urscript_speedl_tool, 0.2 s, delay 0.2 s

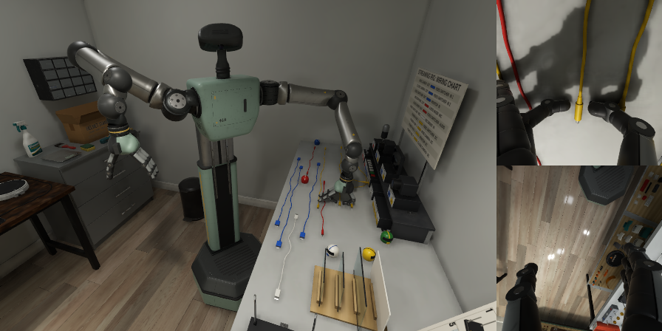R -409 397 710, 0 100 0, 100 0 10, 126, tips 0 -75 145, 23 74 147, 0 74 147, -23 74 147. L 463 764 1007, -4 100 3, 94 5 -33, 23, tips 0 21 127, 23 -101 130, 0 -20 130, -23 -101 130. Base. Camera 764, -1 46 89, 100 2 0

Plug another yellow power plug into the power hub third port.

speedl(in_tool([0.000, 0.000, 0.000, 0.00, 0.00, 0.00]), a=5) # right
rq_move(0) # right
set_thumb([0.000, 0.000, 0.000]) # right
set_index([0.000, 0.000, 0.000]) # right
set_middle([0.000, 0.000, 0.000]) # right
set_ring([0.000, 0.000, 0.000]) # right
speedl(in_tool([0.000, 0.000, 0.000, 0.00, 0.00, 0.00]), a=5) # left
rq_move(223) # left
set_thumb([0.000, -0.021, -0.002]) # left
set_index([0.000, 0.000, 0.000]) # left
set_middle([0.000, 0.023, 0.002]) # left
set_ring([0.000, 0.000, 0.000]) # left
set_base([0.000, 0.000, 0.00])
